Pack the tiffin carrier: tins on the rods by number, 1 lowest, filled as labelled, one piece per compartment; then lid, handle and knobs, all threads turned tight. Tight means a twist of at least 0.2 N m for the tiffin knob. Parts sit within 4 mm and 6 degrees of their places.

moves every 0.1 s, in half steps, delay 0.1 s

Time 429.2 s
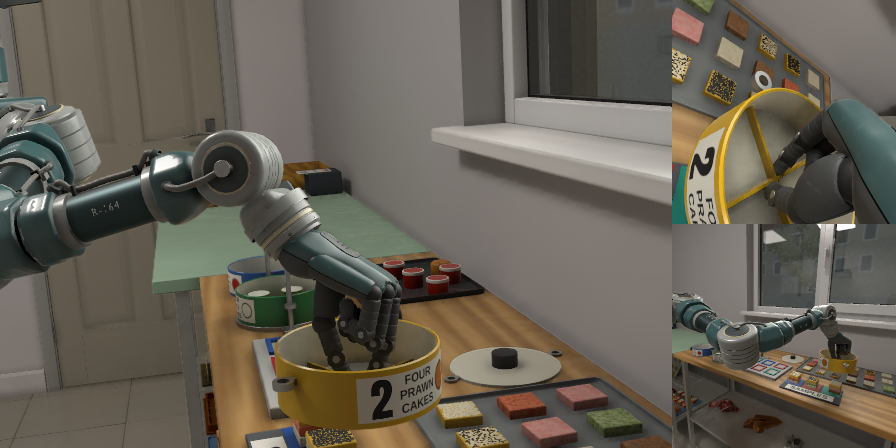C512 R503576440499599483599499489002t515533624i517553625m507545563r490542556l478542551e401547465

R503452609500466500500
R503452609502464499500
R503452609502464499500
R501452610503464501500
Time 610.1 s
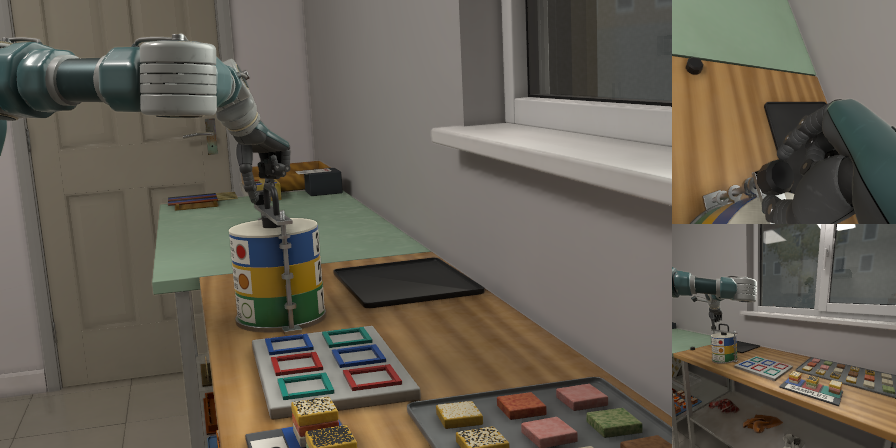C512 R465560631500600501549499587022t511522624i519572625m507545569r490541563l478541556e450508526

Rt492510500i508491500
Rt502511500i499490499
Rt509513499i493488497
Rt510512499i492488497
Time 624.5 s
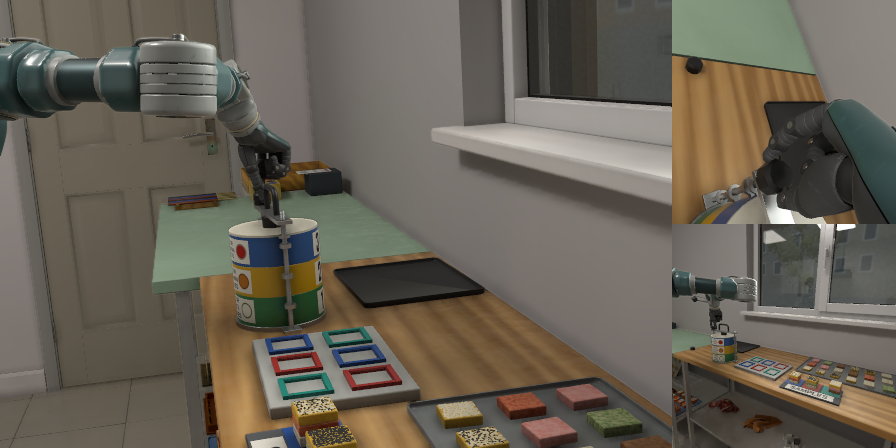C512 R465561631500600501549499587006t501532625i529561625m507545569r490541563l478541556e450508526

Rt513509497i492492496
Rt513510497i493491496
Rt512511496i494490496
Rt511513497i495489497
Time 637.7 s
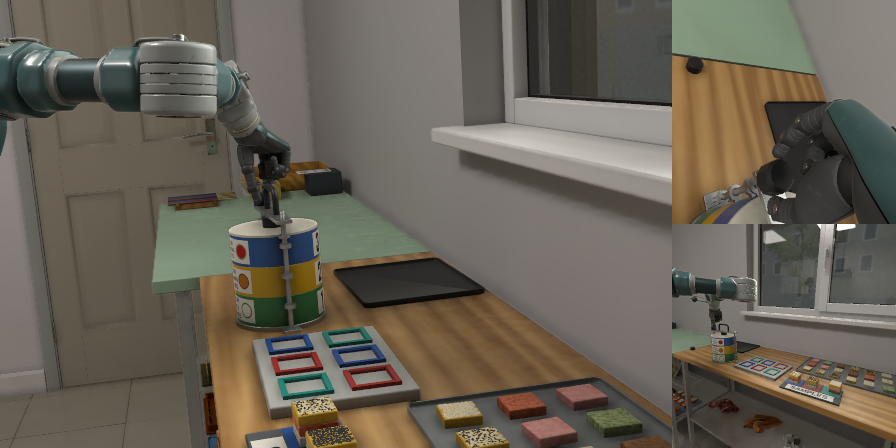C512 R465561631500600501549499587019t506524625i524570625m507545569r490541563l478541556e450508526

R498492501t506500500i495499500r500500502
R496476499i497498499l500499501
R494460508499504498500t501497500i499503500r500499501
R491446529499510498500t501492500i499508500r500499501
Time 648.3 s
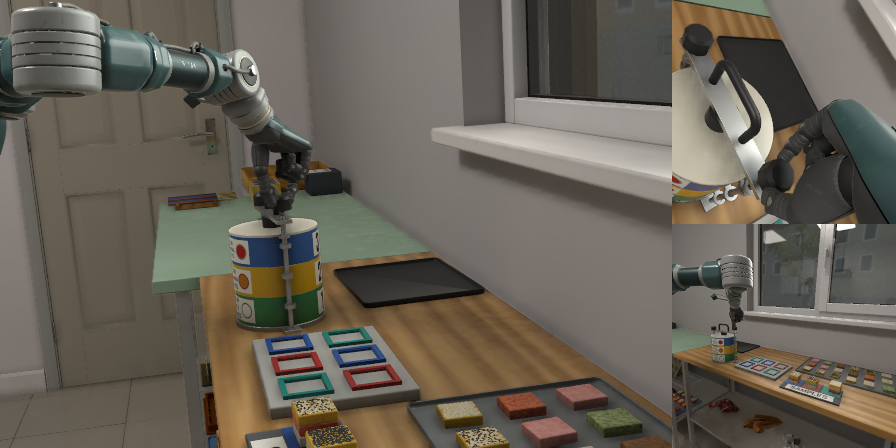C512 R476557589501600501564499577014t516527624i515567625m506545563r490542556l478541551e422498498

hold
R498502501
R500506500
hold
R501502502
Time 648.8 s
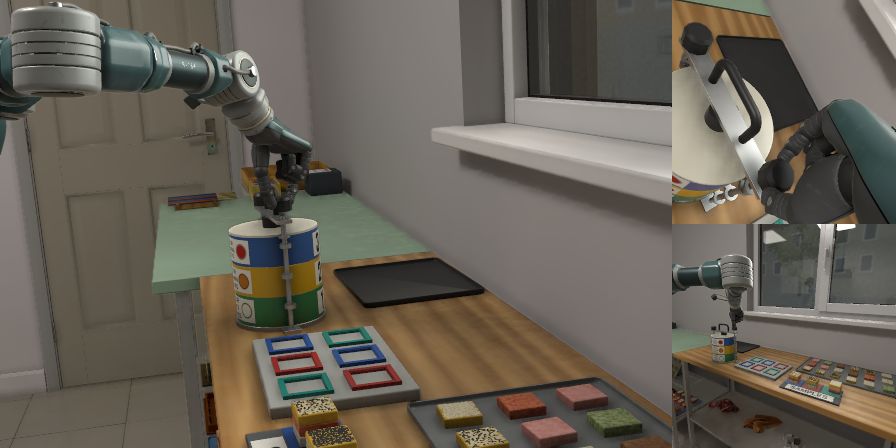C512 R476558589501600501564499577014t516527624i515567625m506545563r490542556l478541551e422498498

hold
R497500503
hold
R494500502
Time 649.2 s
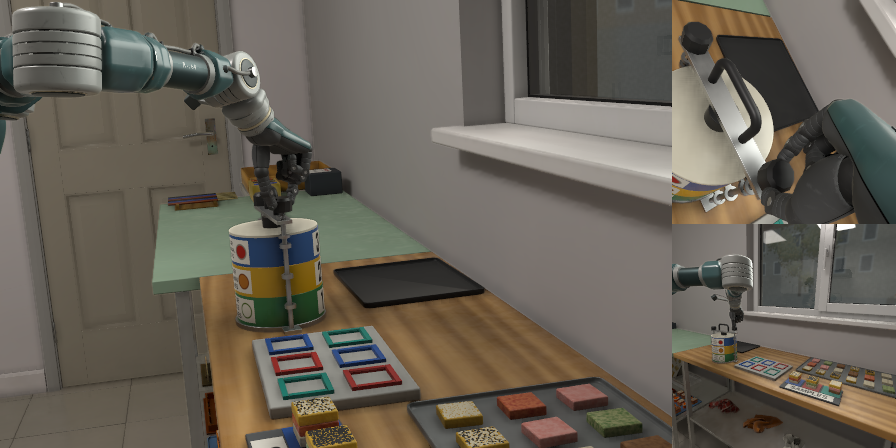C512 R476558589501600501564499577014t516527624i515567625m506545563r490542556l478541551e422498498

R496500499
hold
R499500498500498500500
hold
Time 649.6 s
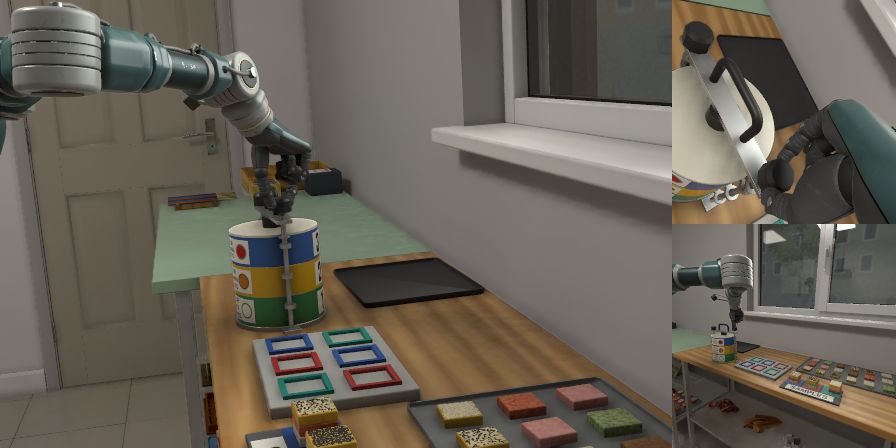C512 R476558589501600501564499577014t516527624i515567625m506545563r490542556l478541551e422498498

R501500502
hold
R499500504
R497500503
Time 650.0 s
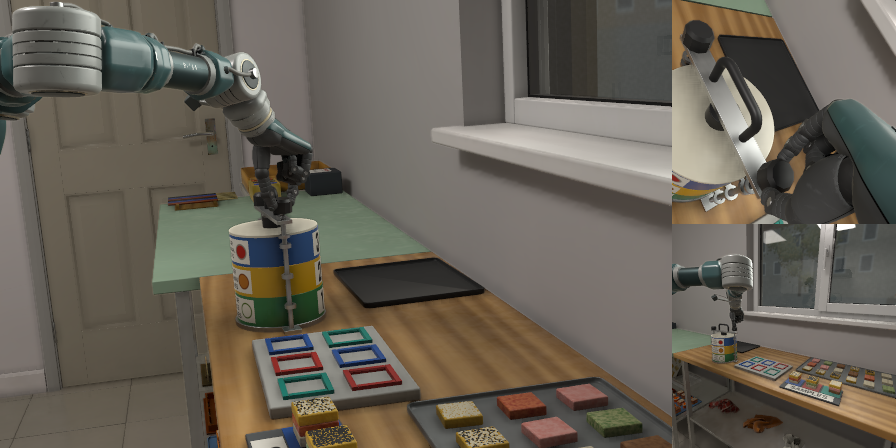C512 R477558589500600501563499578014t516527624i515567625m506545563r490542556l478541551e422498498

hold
R496500501
hold
hold
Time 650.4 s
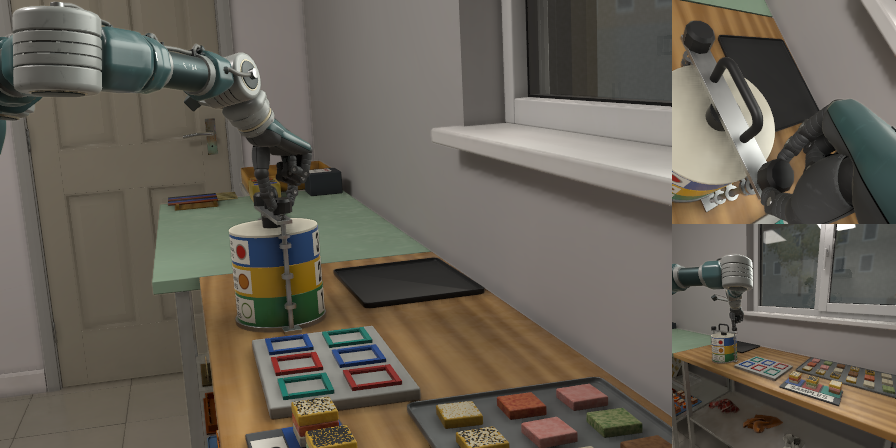C512 R476558589501600501563499578014t516527624i515567625m506545563r490542556l478541551e422498498

R498500501
hold
hold
R498500501
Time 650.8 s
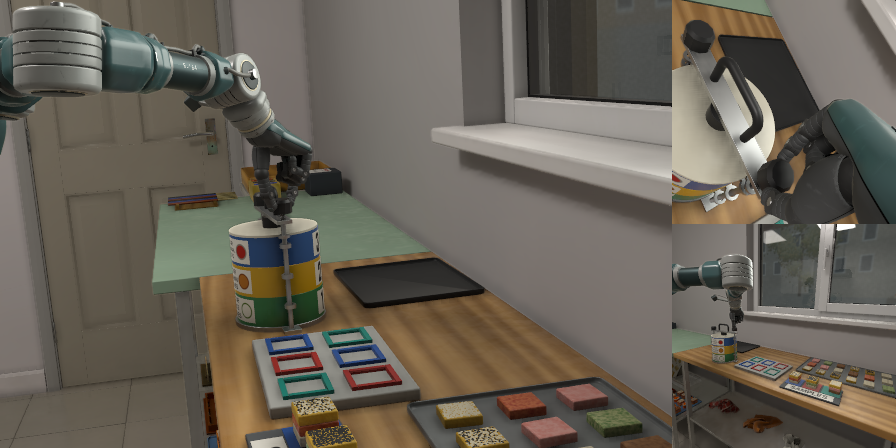C512 R477558589501600501563499578014t516527624i515567625m506545563r490542556l478541551e422498498

R498504501t499511497
R498508501
R496512501
R496512501
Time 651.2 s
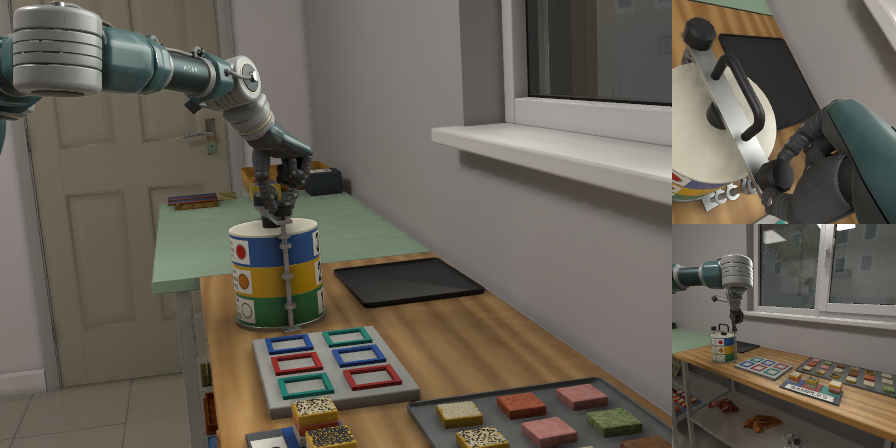C512 R477559589501600501563499578014t515527624i515567625m506545563r490542556l478541551e422498498

R498510501
R498500501
hold
hold
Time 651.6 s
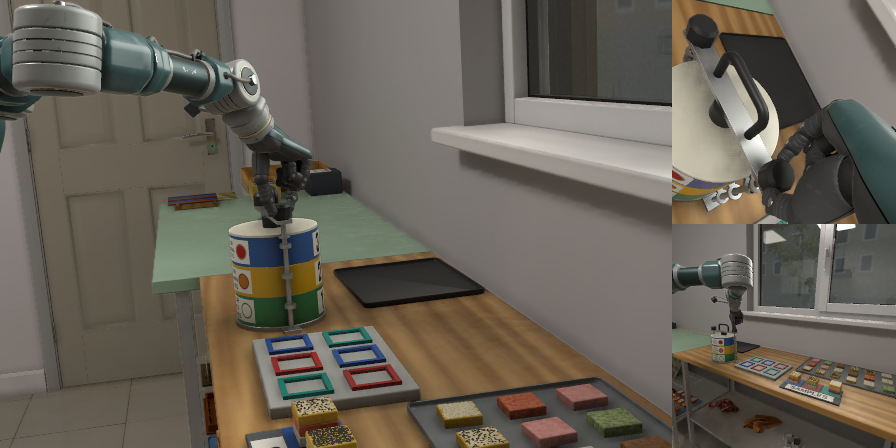C512 R476560589501600501563499578014t515527624i515567625m506545563r490542556l478541551e423498498

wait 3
Rt501513497i502488497
Rt500503499i500497499m500500501r500500501l500500501
Rt500495500i500505500m500500502r500499502l500499502
Rt497495500i503504500m500500503r500499503
Rt491498500i509502500m500500503l501499502
R499498503t485504500i514497500m500500503r500500502l501500502
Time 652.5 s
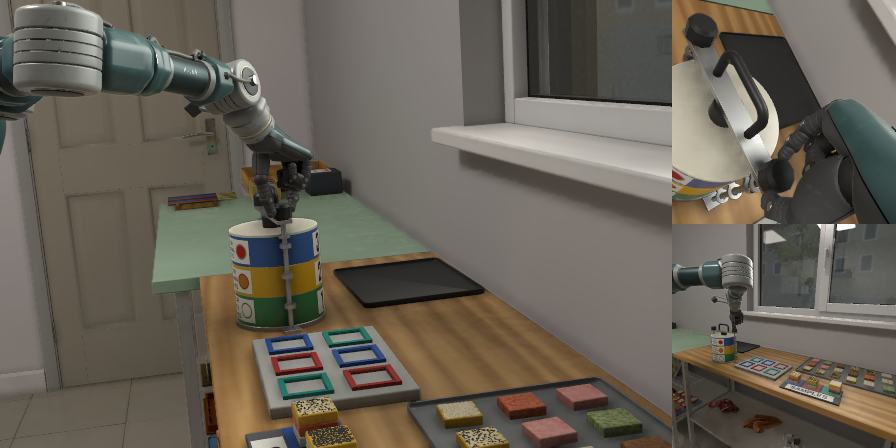C512 R476561589501600501563499578020t512523624i519571625m506545566r490541559l478540553e423498498

Rt484508500i515493500r500500502
Rt490509500i509492500
Rt500510500i501490499m500500501l500500501
Rt508512499i494488497r500500501
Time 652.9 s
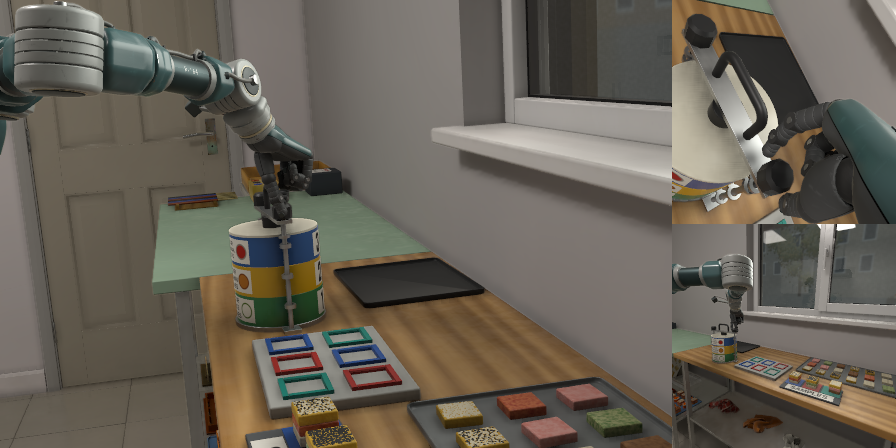C512 R477560589501600501563499578009t497531624i533564625m506545568r490541561l478541555e423498498

Rt510513499i492487497m500500501
Rt511508500i494492498
Rt511507499m500500501l501500501
R498500501t512508498i494493496
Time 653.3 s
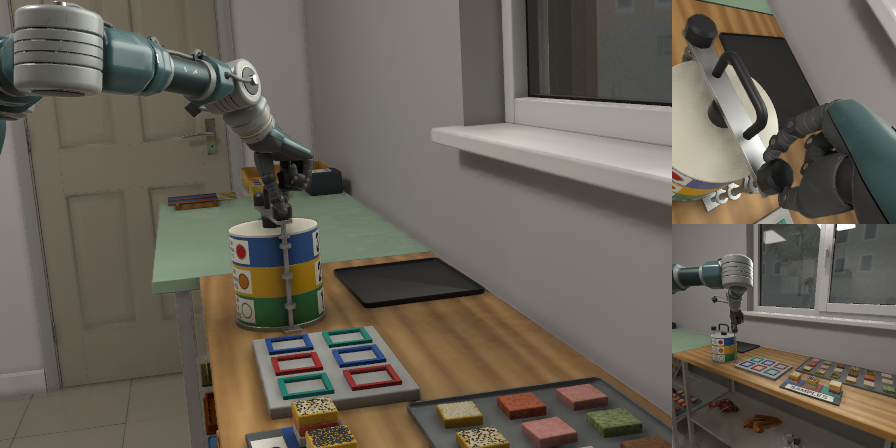C512 R477560589501600501563499578005t500533625i529560625m506545569r490541561l478540555e423498498

Rt513508497i493493496r500500501
Rt513509497i492492496
Rt513510497i493491497
Rt512512497i494490497
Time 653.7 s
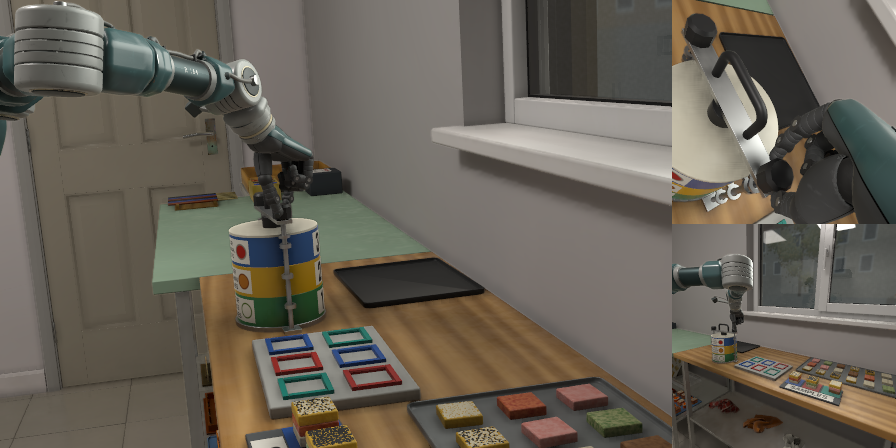C512 R477561589501600501563499578011t507529624i523564625m506545569r490541562l479540556e423498498

Rt510513496i495489497
Rt509514496
Rt503499499i497503500
Rt502496499i499505500
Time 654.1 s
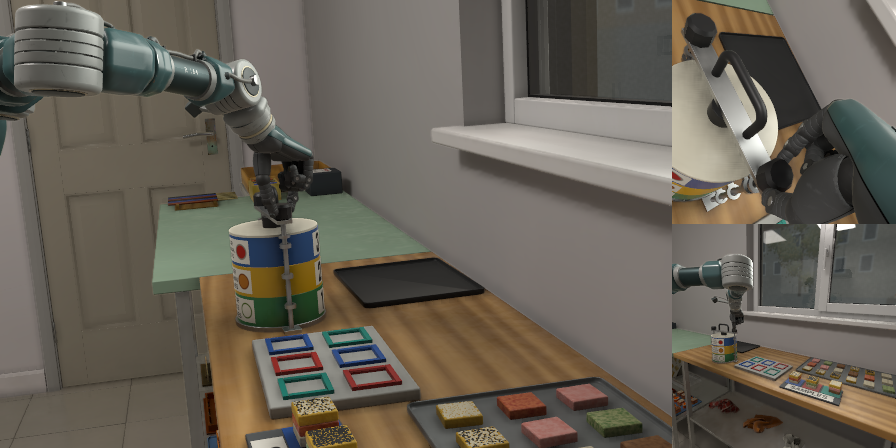C512 R477561589501600501563499578014t516527624i515567625m506545569r490541562l479540556e423498498

Rt500496500i500505500m500500501
Rt494498500i505503500
Rt486502500i512499500
Rt482507500i516494500
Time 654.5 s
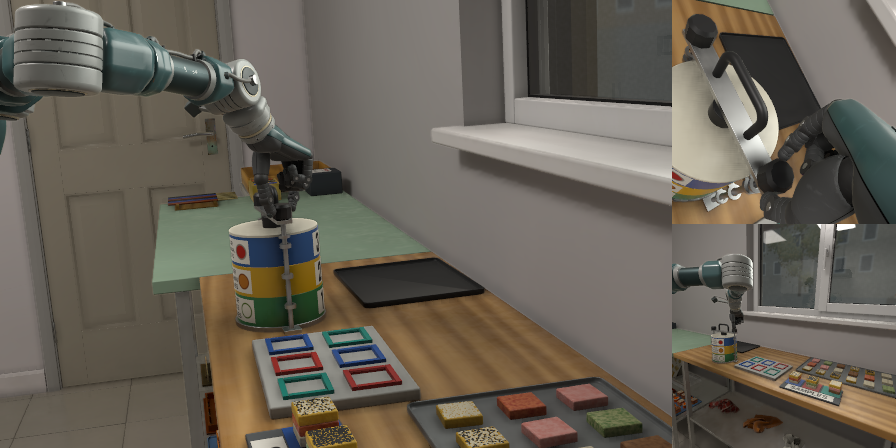C512 R477560589501600501563499578020t510523624i520571625m506545570r490541562l479540556e423498498

Rt486509500i513491500
Rt495510500i505491499
Rt505512499i497489498
Rt510513499i493487497
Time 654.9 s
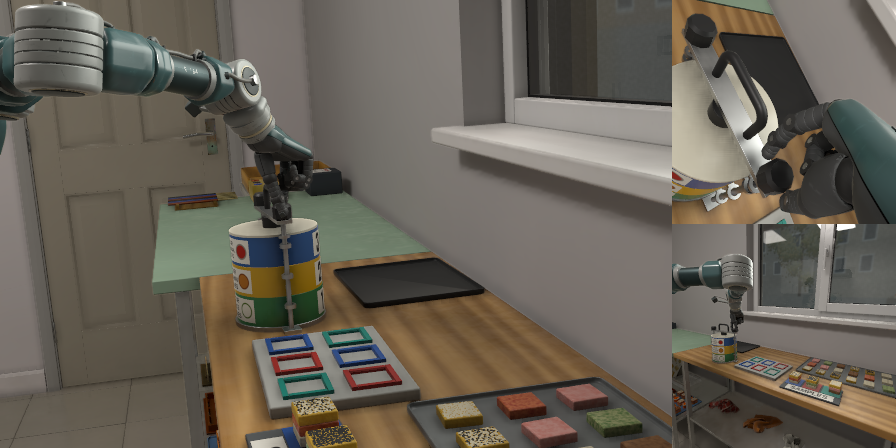C512 R477560589501600501563499578006t497533624i532562625m506545570r490541562l479540556e423498498

Rt512508499i494491497
hold
Rt512507499i494492497
Rt512508498i493492496
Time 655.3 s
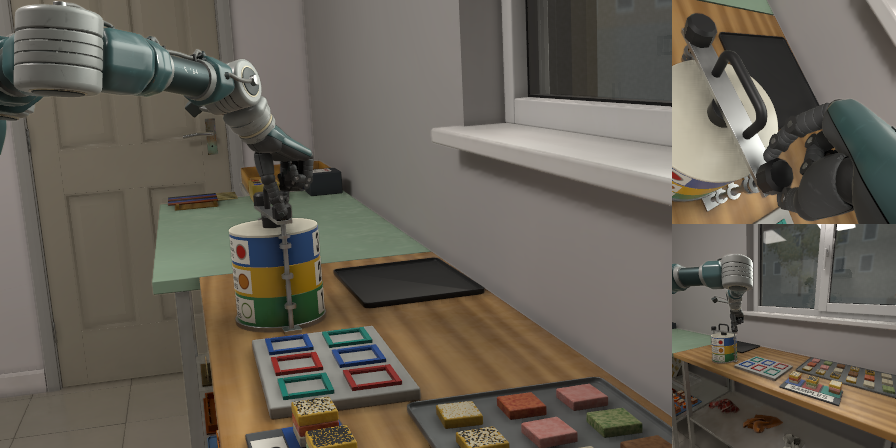C512 R477560589501600501563499578005t501533624i529561625m506545570r490541562l479540556e423498498

Rt513508497i492492496
Rt513510497i492491496
Rt513511496i493490496
Rt512513496i494489496
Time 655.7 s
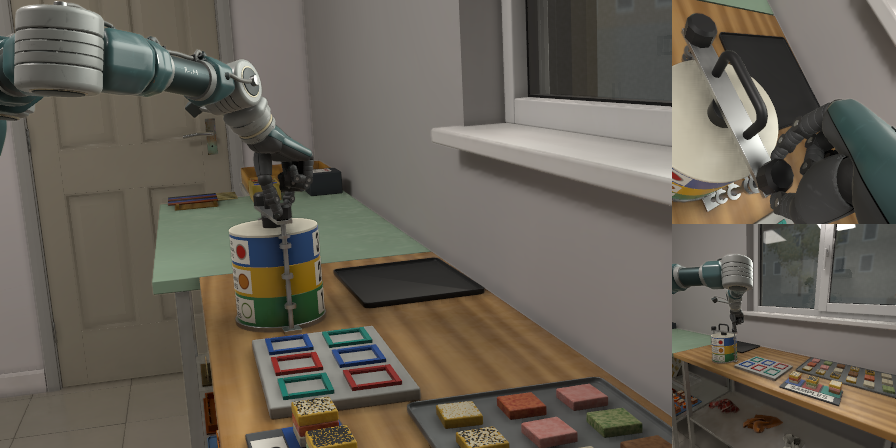C512 R477561589501600501563499578012t508528624i521565625m506545570r490541562l479540556e423498498

Rt511514496i497489497
Rt505500499i497501500
Rt503498499i499504500
Rt502497500i499505500
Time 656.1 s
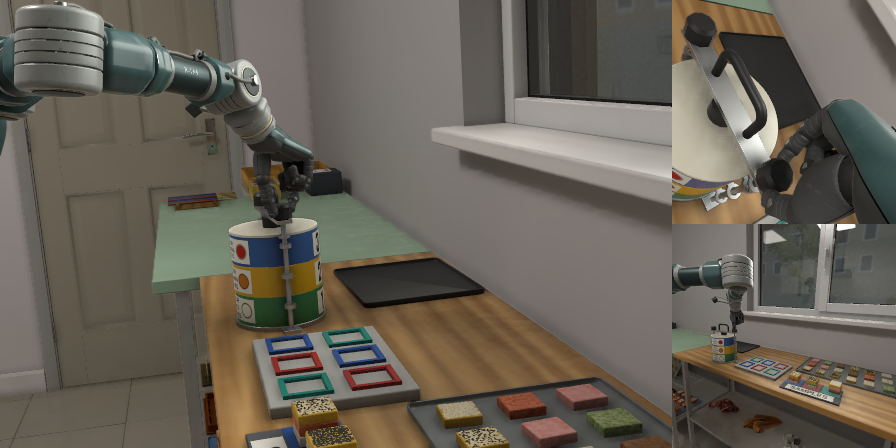C512 R477561589501600501563499578016t515525624i515568625m506545570r490541562l479540556e423498498

Rt497498500i502503500
Rt489500500i509500500
Rt483505500i516495500
Rt483508500i516492500
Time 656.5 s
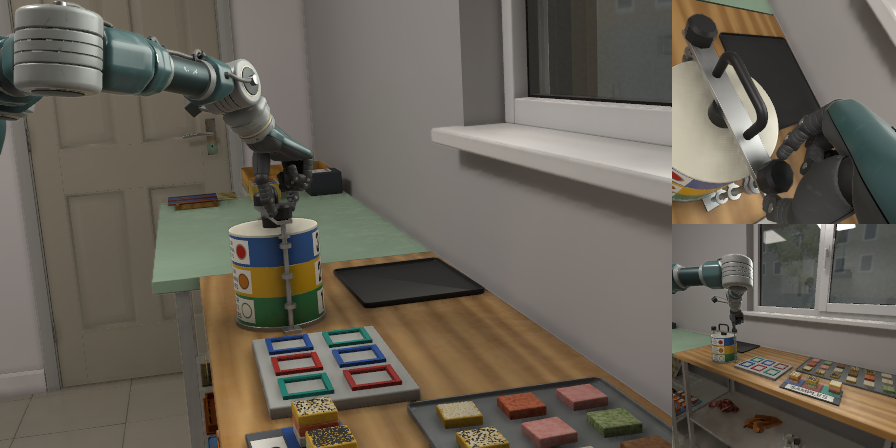C512 R477560589501600501563499578019t509523624i520571625m506545570r490541562l479540556e423498498

Rt491509500i509491500
Rt502511500i500490499
Rt509513499i493488497
Rt510512498i492488496
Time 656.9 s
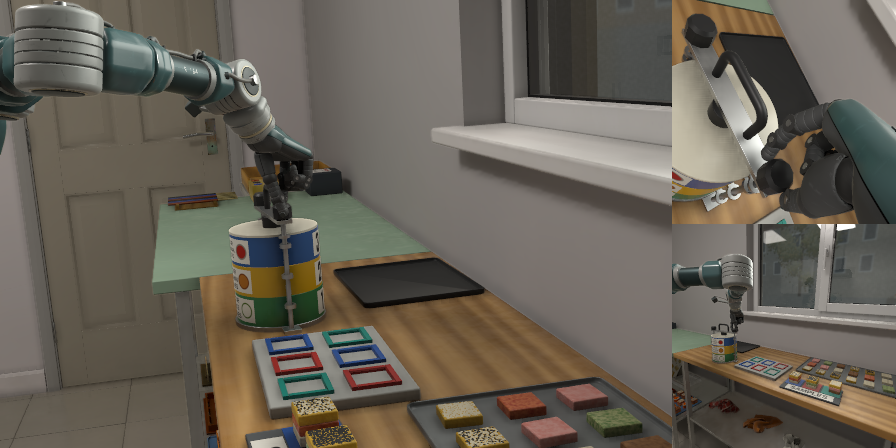C512 R477560589501600501563499578005t498533624i532561625m506545570r490541562l479540556e423498498

Rt511508499i494491497
Rt512507499i494491497
Rt513508499i494492497
Rt513508498i492492496
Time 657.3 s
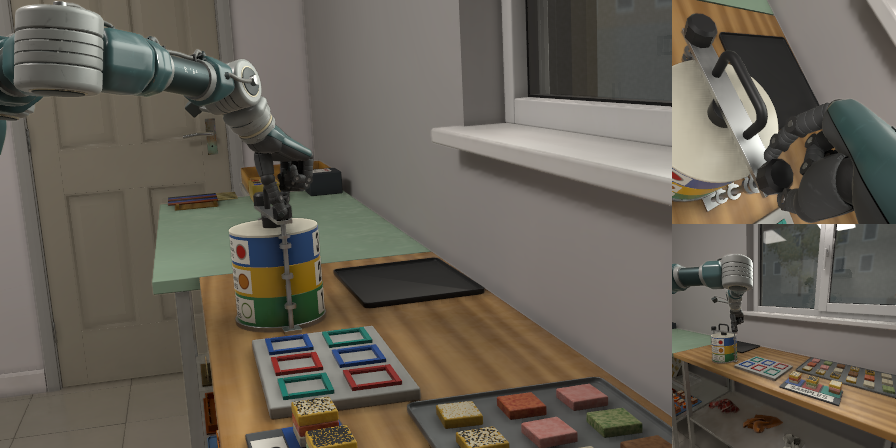C512 R477560589501600501563499578007t501532624i528562625m506545570r490541562l479540556e423498498

Rt514510497i492491496
Rt514511497i492490496
Rt513512496i494489496
hold
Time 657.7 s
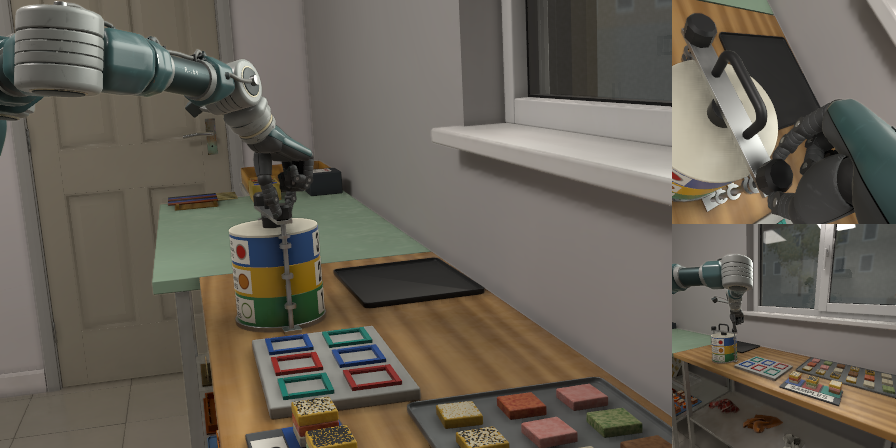C512 R477561589501600501563499578014t510527625i519566625m506545570r490541562l479540556e423498498

Rt508514496
Rt502498499i498502500
Rt501496499i498505500
Rt499496500i500505500
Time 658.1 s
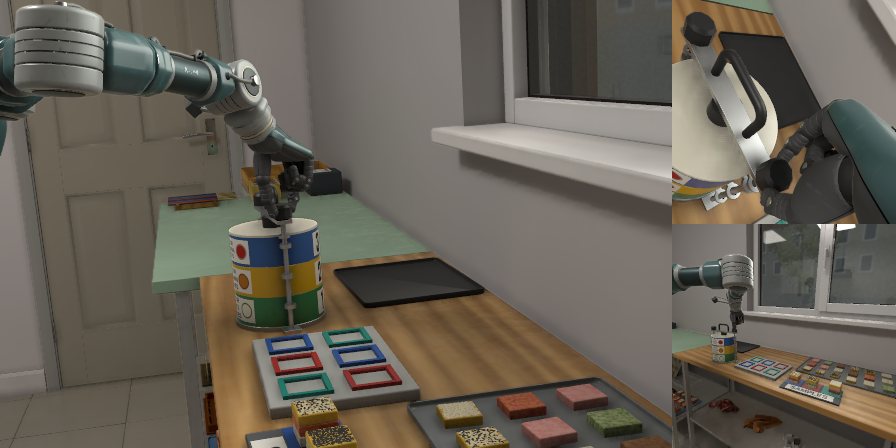C512 R477561588501600501563499578016t516526624i515568625m506545570r490541562l479540556e423498498

Rt493498500i507502500
R498500501t486503500i514497500
Rt482508500i516492500
Rt487509500i511491500
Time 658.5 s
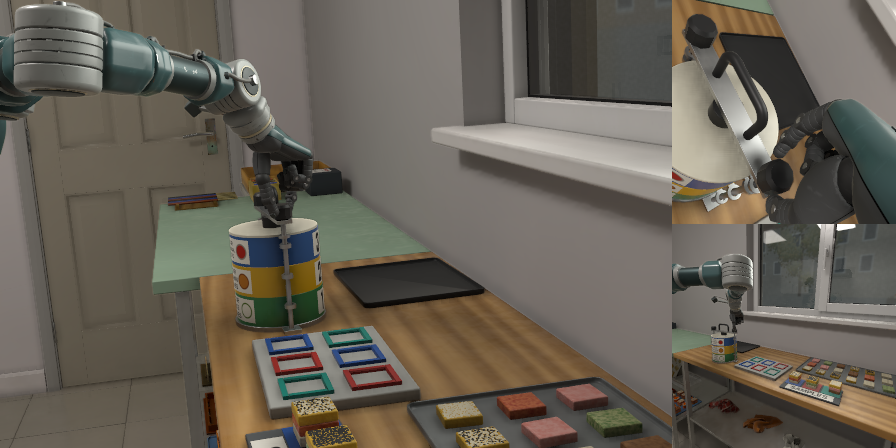C512 R477561589501600501563499578016t503526624i528568625m506545570r490541562l479540556e423498498

Rt497510500i503491499
Rt507512499i496489498
Rt510513499i493487497
Rt511508500i494491498
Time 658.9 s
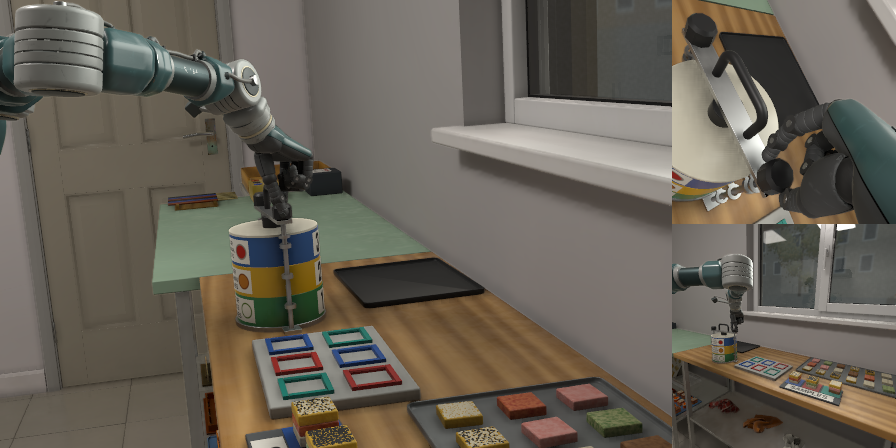C512 R477561589501600501563499578004t499534624i531560625m506545570r490541562l479540556e423498498

Rt511507499i494492497
Rt512507498i494492496
Rt512508498i493492496
Rt512509497i492492496
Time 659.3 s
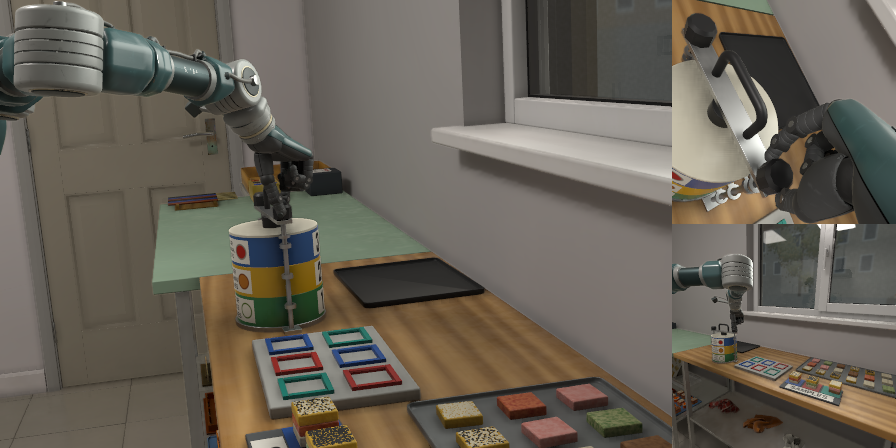C512 R477561589501600501563499578007t503531624i528562625m506545570r490541562l479540556e423498498

Rt513510497i492492497
Rt512511496i493490496
Rt511513496i495489497
Rt509514496
